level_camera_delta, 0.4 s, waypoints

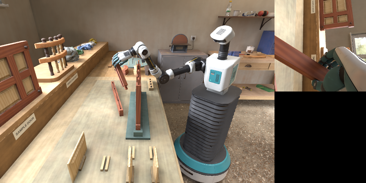R -150 348 1156, -60 72 34, -64 -18 -75, 33, tips 15 23 124, 21 70 125, 4 71 124, -12 70 122, -28 71 109. Base. Camera 598, 0 44 90, 100 -1 0

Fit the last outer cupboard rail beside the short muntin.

R500500500500500500485t498524493i499487497m500495498r501497499l500498500 B474526500
